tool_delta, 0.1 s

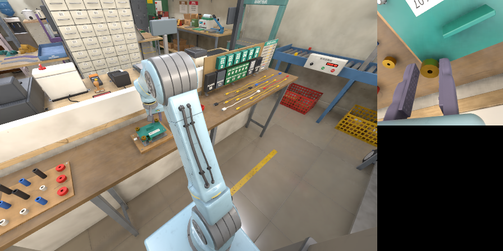R -179 470 557, 1 100 0, -93 1 -37, 28. Base. Camera 541, 0 67 74, 100 0 0

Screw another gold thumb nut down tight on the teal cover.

R492497500 B500500500
